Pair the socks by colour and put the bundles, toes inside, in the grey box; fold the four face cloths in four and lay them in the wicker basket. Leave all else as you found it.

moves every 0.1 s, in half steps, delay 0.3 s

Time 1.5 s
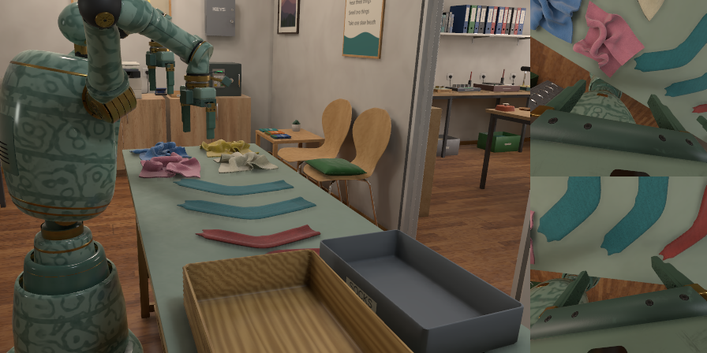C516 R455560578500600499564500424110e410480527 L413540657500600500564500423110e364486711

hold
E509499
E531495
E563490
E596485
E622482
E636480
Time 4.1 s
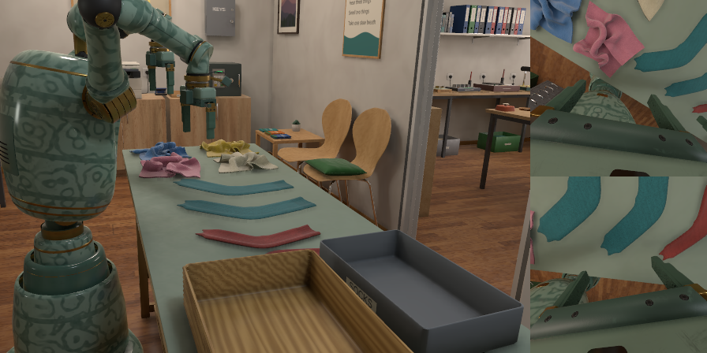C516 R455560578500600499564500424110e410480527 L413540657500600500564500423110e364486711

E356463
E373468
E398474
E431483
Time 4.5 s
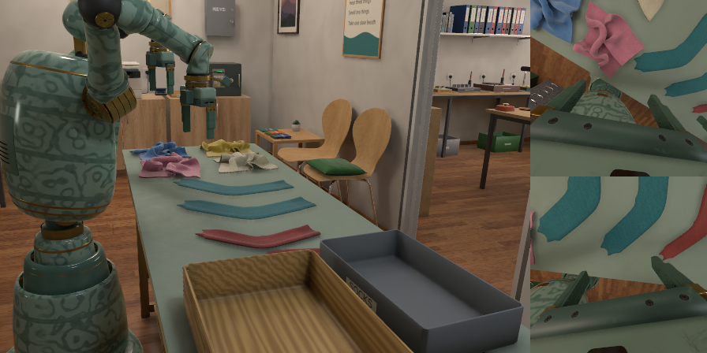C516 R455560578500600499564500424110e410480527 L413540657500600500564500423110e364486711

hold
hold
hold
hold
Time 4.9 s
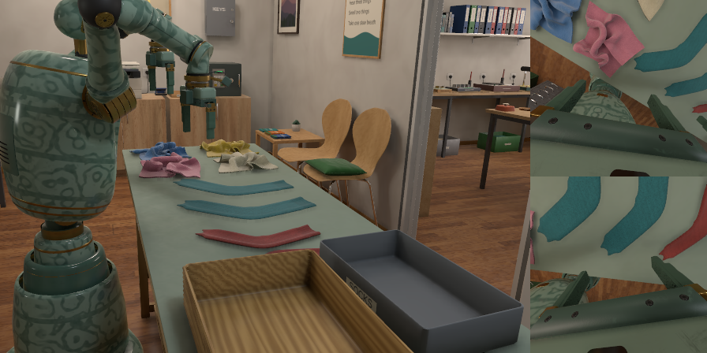C516 R455560578500600499564500424110e410480527 L413540657500600500564500423110e364486711

hold
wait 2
E506504
E525517
E556539
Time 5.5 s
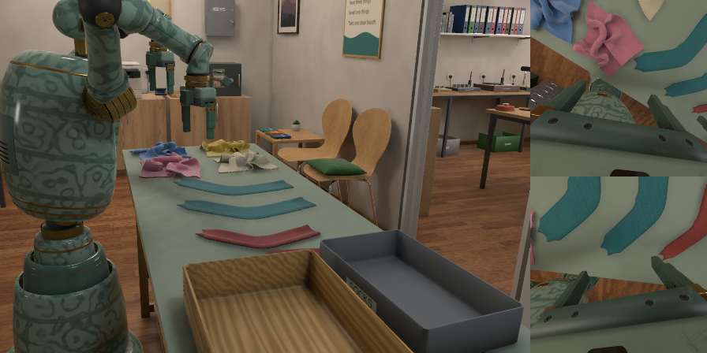C516 R455560578500600499564500424110e410480527 L413540657500600500564500423110e364486711

E590562
E618582
E636594
E642599
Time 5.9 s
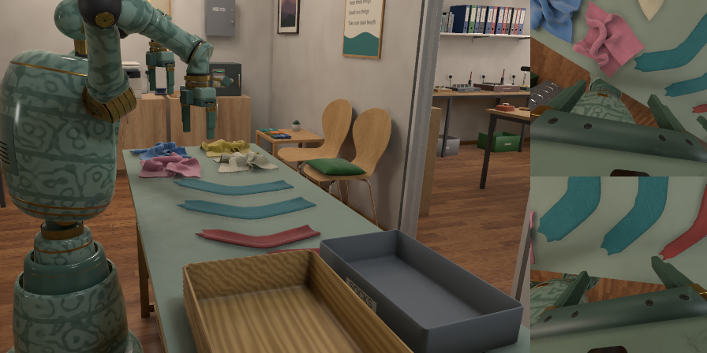C516 R455560578500600499564500424110e410480527 L413540657500600500564500423110e364486711

E635594
E615580
E585559
E550535
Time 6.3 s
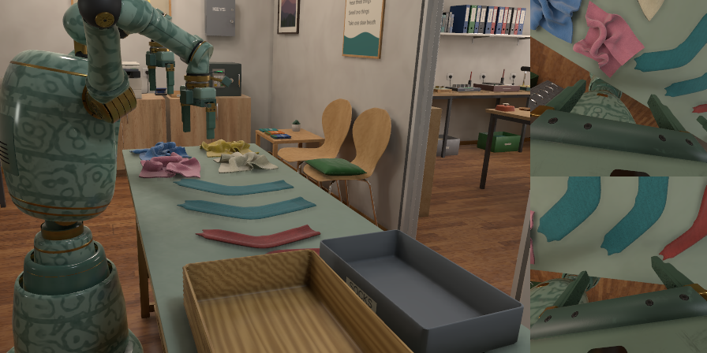C516 R455560578500600499564500424110e410480527 L413540657500600500564500423110e364486711

hold
hold
hold
hold
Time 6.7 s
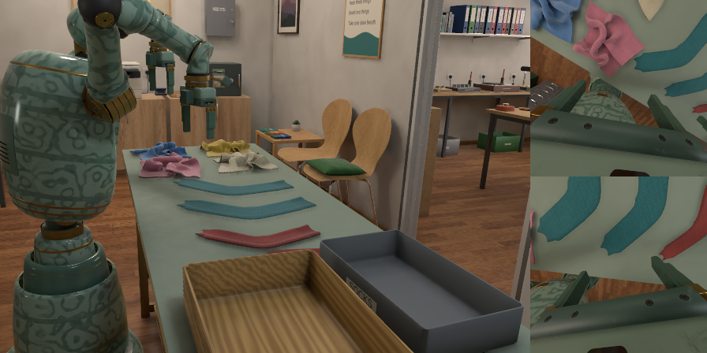C516 R455560578500600499564500424110e410480527 L413540657500600500564500423110e364486711

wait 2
B500500499
B500500490
B500500474
B500500458
B500500446
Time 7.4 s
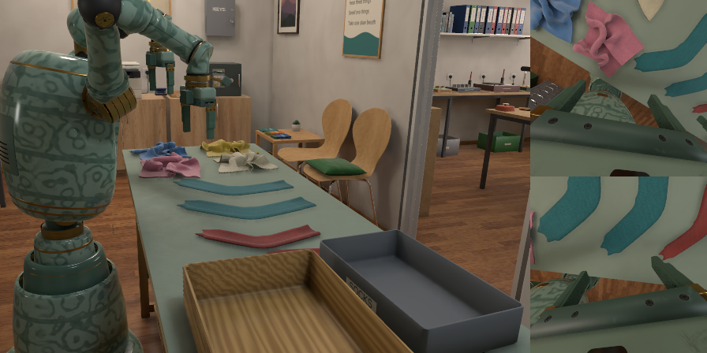C516 R455560577500600499564500423110e409480526 L413540657500600500564500423110e365486710

B500500438
B500500434
B500500436
B500500442
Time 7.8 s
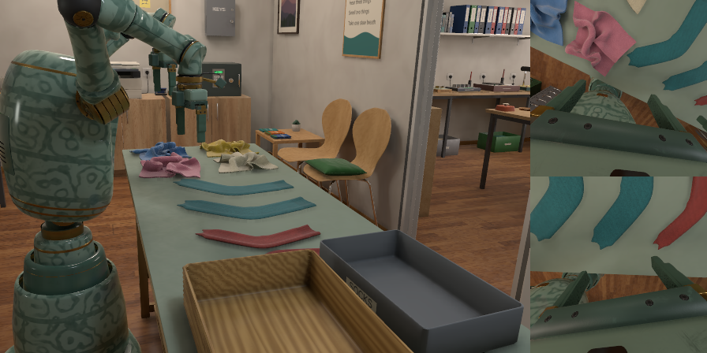C516 R449560562500600499553500415110e394480517 L419540646500600500552500415110e381486705

B500500453
B500500468
B500500484
B500495496
